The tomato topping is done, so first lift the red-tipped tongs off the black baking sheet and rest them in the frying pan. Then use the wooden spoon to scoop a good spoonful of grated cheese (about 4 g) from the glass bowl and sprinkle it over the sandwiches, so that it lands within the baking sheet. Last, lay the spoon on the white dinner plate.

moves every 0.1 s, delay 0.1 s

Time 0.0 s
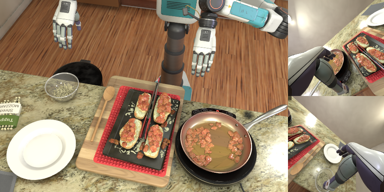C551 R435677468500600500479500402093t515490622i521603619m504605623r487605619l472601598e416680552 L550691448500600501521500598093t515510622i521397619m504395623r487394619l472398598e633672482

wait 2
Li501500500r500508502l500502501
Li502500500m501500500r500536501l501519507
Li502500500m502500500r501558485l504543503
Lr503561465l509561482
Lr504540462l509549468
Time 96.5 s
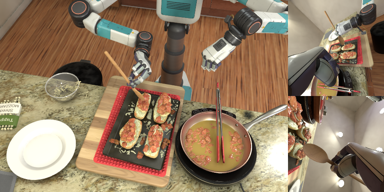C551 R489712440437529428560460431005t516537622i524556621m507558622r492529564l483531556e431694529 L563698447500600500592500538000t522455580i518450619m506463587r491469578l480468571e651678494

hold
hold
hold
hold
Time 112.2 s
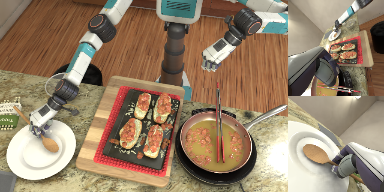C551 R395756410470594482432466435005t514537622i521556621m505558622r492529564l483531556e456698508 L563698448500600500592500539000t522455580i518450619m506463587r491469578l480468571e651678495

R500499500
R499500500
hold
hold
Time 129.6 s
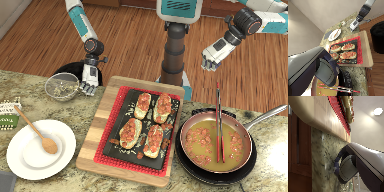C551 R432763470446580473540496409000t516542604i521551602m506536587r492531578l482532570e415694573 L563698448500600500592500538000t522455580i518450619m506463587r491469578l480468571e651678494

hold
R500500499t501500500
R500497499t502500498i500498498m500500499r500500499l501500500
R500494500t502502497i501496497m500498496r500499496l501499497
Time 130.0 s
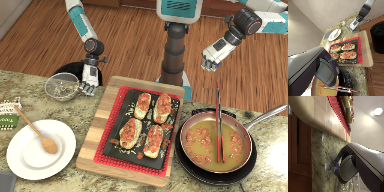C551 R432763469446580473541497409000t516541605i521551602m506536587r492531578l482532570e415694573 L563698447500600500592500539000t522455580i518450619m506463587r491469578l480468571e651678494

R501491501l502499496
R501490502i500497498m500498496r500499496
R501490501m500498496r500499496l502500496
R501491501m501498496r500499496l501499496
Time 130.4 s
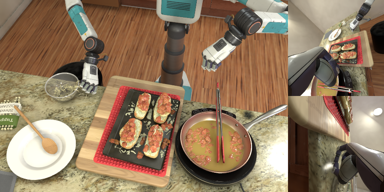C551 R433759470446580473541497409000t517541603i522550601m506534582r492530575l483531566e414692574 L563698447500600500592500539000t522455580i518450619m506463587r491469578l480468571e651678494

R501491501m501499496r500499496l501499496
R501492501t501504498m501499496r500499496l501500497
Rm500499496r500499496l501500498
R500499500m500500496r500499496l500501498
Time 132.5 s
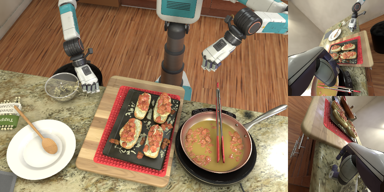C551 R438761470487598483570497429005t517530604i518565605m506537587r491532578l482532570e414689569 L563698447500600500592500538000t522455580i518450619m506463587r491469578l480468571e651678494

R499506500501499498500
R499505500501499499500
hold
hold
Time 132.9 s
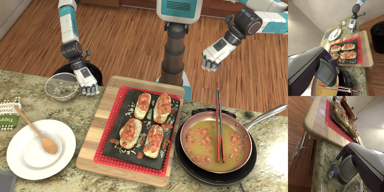C551 R438764470489598484572496431005t517530604i518565605m506537587r491532578l482532570e414690568 L563698447500600500592500539000t522455580i518450619m506463587r491469578l480468571e651678495

hold
Rt500501500i500499500
Rt500504500i500496500
R499501500t500505500i501495500
Ri501495499
Ri501495499
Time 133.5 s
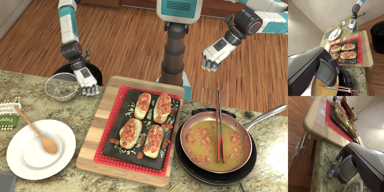C551 R438764469490598484572496431000t517535604i519561604m506537587r491532578l482532570e414690568 L563698447500600500592500539000t522455580i518450619m506463587r491469578l480468571e651678494

Ri500495499
Rt500502500i500496499 L500499501
R500500500t500502500i500496499
R501500499t500503500i501496499
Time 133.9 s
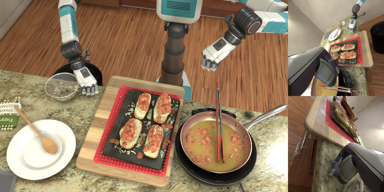C551 R438764470489598484572496431000t517537604i519556603m506537587r491532578l482532570e414690568 L563698447500600500592500538000t522455580i518450619m506463587r491469578l480468571e651678494

Rt500503500i501496499
Rt500503500i500496499
Rt500503500i500496499
Rt500503500
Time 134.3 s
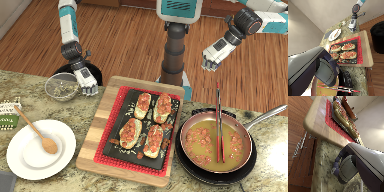C551 R438764470489598484572496431000t517540604i520551602m506536587r491532578l482532570e414691568 L563698447500600500592500539000t522455580i518450619m506463587r491469578l480468571e651678494

R499500502t500503500
Rt500503500
hold
R500500500t501503500
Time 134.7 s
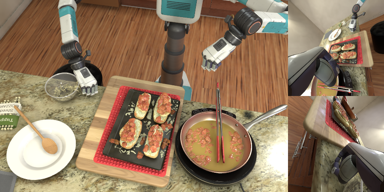C551 R438764470489598484572496431000t517541604i520551602m506536587r491532578l482532570e414690568 L563698447500600500592500539000t522455580i518450619m506463587r491469578l480468571e651678494

hold
hold
hold
Rt501500500
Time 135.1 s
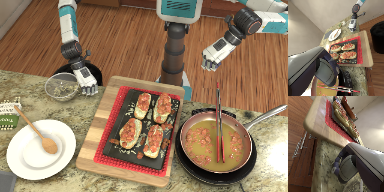C551 R438764470489598484572496431000t517542605i520551602m506536587r491532578l482532570e414690568 L563698447500600500592500539000t522455580i518450619m506463587r491469578l480468571e651678494

Rt501500498i501497498m500499499r500499499l501500500
R500501500t501502497i501496497m500498496r500499496l501499497
Rt501503497m500498496l501499496
Rm500498496r500499496l501499496
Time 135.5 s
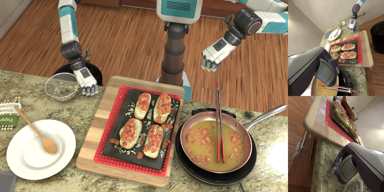C551 R438764470489598484572496431000t517540603i521550601m506535584r491531576l482531567e414690568 L563698447500600500592500539000t522455580i518450619m506463587r491469578l480468571e651678494

R501499501m500498496r500499496l502499496 L500499501
R501497500m500498496r500499496l501500496e499495499
R500495500m500499496r500499496l501500497
R500493501m500499496r500499496l501500497 L500500500
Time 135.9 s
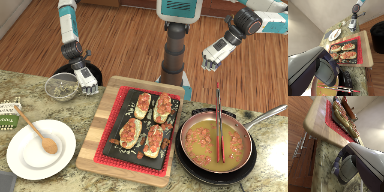C551 R438763470489598484572496431000t517540603i521550601m506533579r492530572l483531563e414689568 L563698447500600500592500539000t522455580i518450619m506463587r491469578l480468571e651678494

R501492501m500499496r500499496
R501491500m500500496r500499496l500500498
R501491500r500500496
R501491501m500500498l500501499
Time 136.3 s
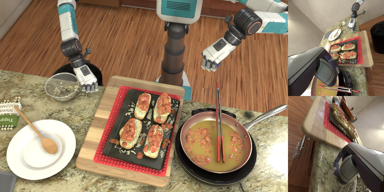C551 R438759470489598484572496431000t517540603i521550601m507532574r492529568l483530560e414688569 L563698447500600500592500538000t522455580i518450619m506463587r491469578l480468571e651678494

R501492500m500500498r500500497
Rr500500497
R501499500
hold
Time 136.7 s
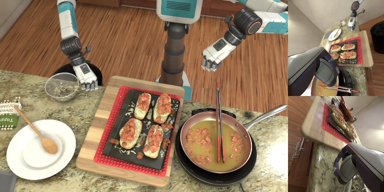C551 R439757470489598484572496431000t517540603i521550601m507532573r492529566l483531558e414687569 L563698447500600500592500539000t522455580i518450619m506463587r491469578l480468571e651678494

Rr500501498
hold
hold
hold
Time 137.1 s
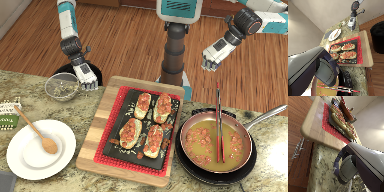C551 R439757470489598484572496431000t517540603i521550601m507532573r492530566l483531558e414687569 L563698447500600500592500539000t522455580i518450619m506463587r491469578l480468571e651678494

hold
hold
L500499501
R500499500
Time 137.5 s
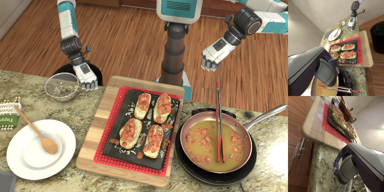C551 R439757470489598484572496430000t517540603i521550601m507532573r492530566l483531558e414687569 L563698448500600500592500538000t522455580i518450619m506463587r491469578l480468571e651678494

R500500499
L501499501
R501499500
hold
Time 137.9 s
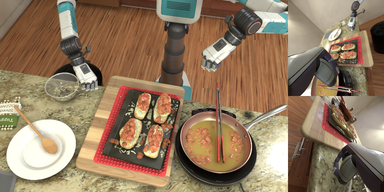C551 R439757470489598484572496431000t517540603i521550601m507532573r492530566l483531558e414687569 L563698447500600500592500539000t522455580i518450619m506463587r491469578l480468571e651678494

L500500500
R500500502 L499500500
hold
hold
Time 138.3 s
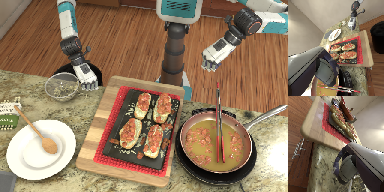C551 R439757470489598484572496431000t517540603i521550601m507532573r492530566l483531558e414687569 L563698447500600500592500539000t522455580i518450619m506463587r491469578l480468571e651678494

R500499500
hold
hold
hold
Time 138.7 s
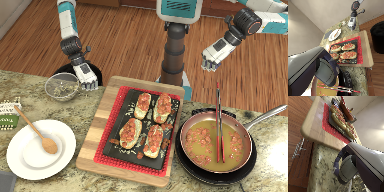C551 R439757470489598484572496431000t517540603i521550601m507532573r492530566l483531558e414687569 L563698447500600500592500539000t522455580i518450619m506463587r491469578l480468571e651678494

R500500500
hold
hold
hold
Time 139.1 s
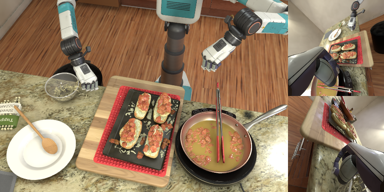C551 R439757470489598484572496431000t517540603i521550601m507532573r492530566l483531558e414687569 L563698448500600500592500539000t522455580i518450619m506463587r491469578l480468571e651678495

L500500500
hold
L500499500
hold
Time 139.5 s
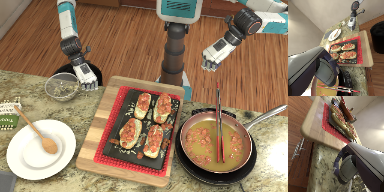C551 R439757470489598484572496431000t517540603i521550601m507532573r492530566l483531558e414687569 L563698447500600500592500538000t522455580i518450619m506463587r491469578l480468571e651678494

hold
hold
hold
hold
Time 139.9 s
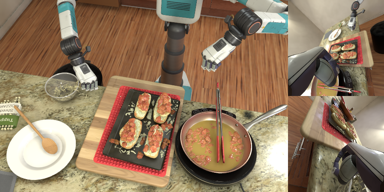C551 R438757470489598484572496430000t517540603i521550601m507532573r492530566l483531558e414687569 L563698447500600500592500538000t522455580i518450619m506463587r491469578l480468571e651678494

hold
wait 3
L501500501
hold
hold
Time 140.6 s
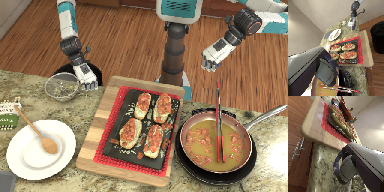C551 R439758470489598484572496431000t517540603i521550601m507532573r492530566l483531558e414687569 L563698447500600500592500538000t522455580i518450619m506463587r491469578l480468571e651678494

R500488501500501501500
R500478499501501501500 L500500500
R501473497501501501500 L501500500
R500472498501502501500
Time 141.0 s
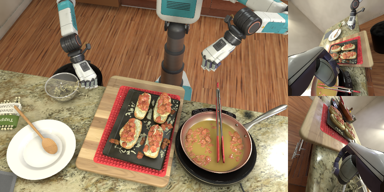C551 R439751470488598485571498430000t517540603i521550601m507532573r492530566l483531558e413685570 L563698447500600500592500539000t522455580i518450619m506463587r491469578l480468571e651678494

R494471498502503501500
R488474498502504500500
R478484497502505499500
R469494497502506498500 L499499500
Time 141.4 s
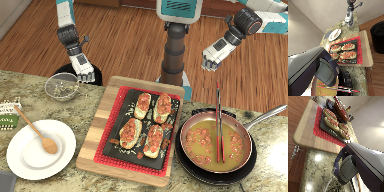C551 R435740469487598488567500426000t517540603i521550601m507532573r492530566l483531558e413682570 L563698447500600500592500539000t522455580i518450619m506463587r491469578l480468571e651678494

R465499497502506497500
R464500496502506497500
R466502496502507498500
R470505497502506498500
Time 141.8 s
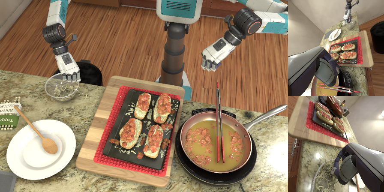C551 R419739467490599492560500420000t517540603i521550601m507532573r492530566l483531558e413683568 L563698447500600500592500539000t522455580i518450619m506463587r491469578l480468571e651678494

R478511497501504499500
R488517498500503500500e501502495
R494517500500502500500
R498513501
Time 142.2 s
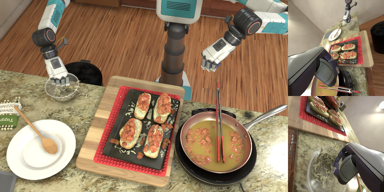C551 R411745466492599494555500416000t517540603i521550601m507532573r492530566l483531558e414685565 L563698447500600500592500539000t522455580i518450619m506463587r491469578l480468571e651678495

R499509500
R499503500 L499500499
hold
hold
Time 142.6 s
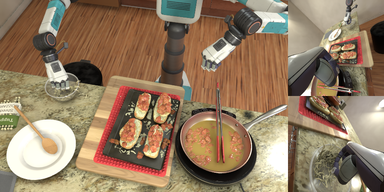C551 R410748466492599494555500416000t517540603i521550601m507532573r492530566l483531558e414685565 L563698447500600500592500538000t522455580i518450619m506463587r491469578l480468571e651678494

hold
hold
R501500499
R502500499
